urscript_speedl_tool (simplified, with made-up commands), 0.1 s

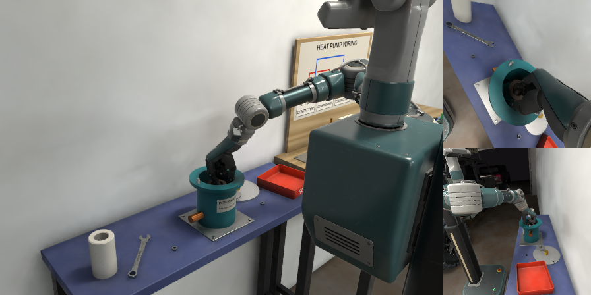R 18 503 971, 18 98 -6, -93 19 31, 6, tips 15 31 125, 15 62 126, 6 44 74, -10 40 66, -21 39 60. Camera 1407, 1 38 93, 100 -2 0

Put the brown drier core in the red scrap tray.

speedl(in_tool([0.004, 0.000, 0.020, 0.00, 0.00, 0.00]), a=5)
rq_move(237)
set_thumb([0.000, 0.000, 0.000])
set_index([0.000, 0.000, 0.000])
set_middle([0.000, 0.000, 0.000])
set_ring([0.000, 0.000, 0.000])
set_little([0.000, 0.000, 0.000])
